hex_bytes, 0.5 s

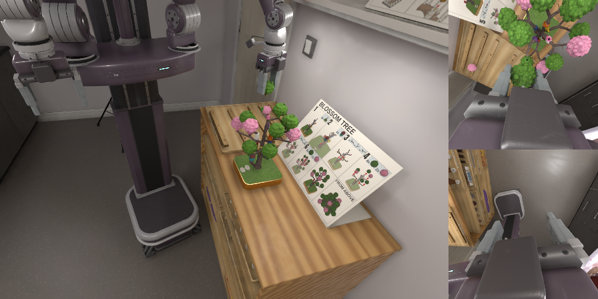R -396 315 519, 0 100 0, -86 0 -50, 94. L 173 350 763, 3 100 2, -77 4 -63, 49. Base. Camera 701, 4 65 76, 100 -6 0

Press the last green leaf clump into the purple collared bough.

8008008008008008000008298307FF800800800956800800800
